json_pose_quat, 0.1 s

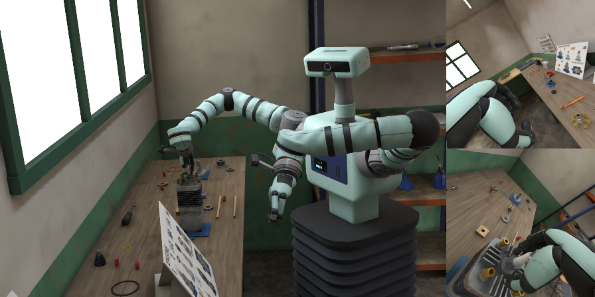R 379 -476 245, 0 0 -100, -64 -77 0, 32, tips 13 16 104, 20 61 105, 6 61 105. L 550 404 413, 41 11 -91, -44 -85 -30, 13, tips 14 -21 91, 14 -57 91, 6 -36 62. Base. Camera 1076 1280 886, -42 -86 -28, -89 45 -7
{"right": {"position": [0.379, -0.476, 0.245], "rotation": [0.001, 0.940, -0.341, 0.000], "gripper": 0.032, "thumb": [0.013, 0.016, 0.104], "index": [0.020, 0.061, 0.105], "middle": [0.006, 0.061, 0.105]}, "left": {"position": [0.550, 0.404, 0.413], "rotation": [0.107, -0.943, 0.253, -0.186], "gripper": 0.013, "thumb": [0.014, -0.021, 0.091], "index": [0.014, -0.057, 0.091], "middle": [0.006, -0.036, 0.062]}, "base": [0.000, 0.000, 0.000]}

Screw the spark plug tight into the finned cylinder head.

{"right": {"position": [0.378, -0.476, 0.245], "rotation": [0.001, 0.993, -0.116, -0.001], "gripper": 0.019, "thumb": [0.013, 0.022, 0.104], "index": [0.020, 0.059, 0.105], "middle": [0.006, 0.059, 0.104]}, "left": {"position": [0.549, 0.403, 0.413], "rotation": [0.108, -0.943, 0.253, -0.186], "thumb": [0.014, -0.022, 0.091], "index": [0.014, -0.058, 0.092]}}
